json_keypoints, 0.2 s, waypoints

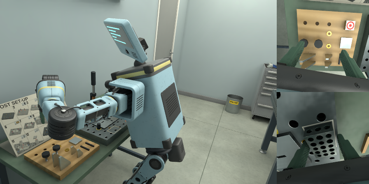R 341 -180 32, -34 1 -94, -4 -100 0, 62. L 378 406 206, 14 -3 -99, -21 -98 0, 80. Base. Camera -402 1018 719, 40 -85 -35, -89 -45 6
{"right": {"points": [381.8, -181.9, 144.5, 342.2, -139.4, 31.8, 339.2, -221.1, 31.7]}, "left": {"points": [362.0, 409.7, 325.1, 368.1, 357.4, 206.2, 388.8, 455.5, 206.4]}, "base": [0.0, 0.0, 0.000]}

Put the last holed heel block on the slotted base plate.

{"right": {"points": [381.9, -202.1, 203.1, 342.1, -159.3, 90.6, 339.1, -241.0, 90.3]}, "left": {"points": [367.6, 344.7, 317.2, 373.7, 292.4, 198.2, 394.4, 390.5, 198.4]}, "base": [0.1, 0.2, 0.000]}
